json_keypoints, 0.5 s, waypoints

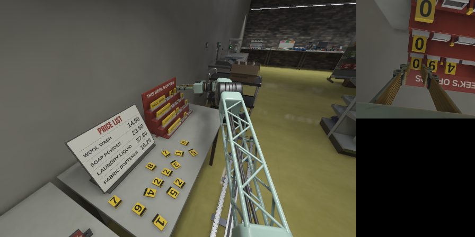R 1226 -337 245, 75 63 -18, -64 77 0, 37. Base. Head -23 32. Camera 62 175 689, 78 -33 -53, -39 -92 0
{"arm": {"points": [1135.4, -412.9, 266.4, 1244.3, -359.1, 244.8, 1207.4, -315.1, 244.8]}, "base": [0.0, 0.0, 0.000], "head": [-0.403, 0.557]}

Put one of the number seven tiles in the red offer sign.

{"arm": {"points": [1134.6, -413.4, 265.6, 1246.8, -363.5, 243.8, 1203.2, -311.6, 243.9]}}
